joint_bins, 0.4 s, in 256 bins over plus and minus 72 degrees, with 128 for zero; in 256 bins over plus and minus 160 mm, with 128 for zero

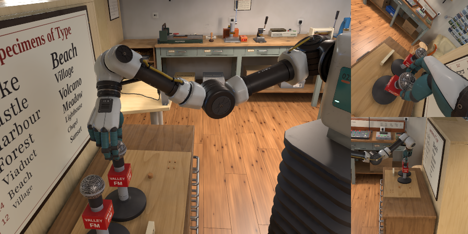R joints 67 9 58 40 -107 -54, 638 -217 214, 0 0 -100, 44 90 0, 49, tips 15 11 125, 23 76 126, 6 74 126, -10 40 66, -21 39 60. Torso joints 433. Base. Camera 717 385 597, -35 -82 -45, -92 40 -3

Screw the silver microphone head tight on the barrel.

121 127 142 122 131 145 85 128 133 128 128 126 128 128 126 127 128 128 128 128 128 128 128 128 128 128
